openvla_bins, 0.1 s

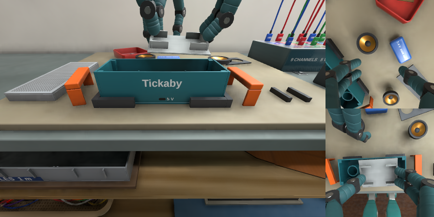R 24 -109 171, -5 70 71, 100 3 3, 54, tips 0 -35 145, 12 36 146, -12 36 147. L 11 -160 300, 0 82 57, 52 -48 70, 71, tips 0 45 146, 12 -43 147, -12 -43 147. Base. Head 0 33. Camera 118, 0 -83 -55

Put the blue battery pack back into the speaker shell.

123 131 130 131 127 129 79 128 128 128 128 128 128 128 128 128 129 126 134 126 150 143 144 128 128 128 128 128 128 128 128 128 128 128 128 128 128
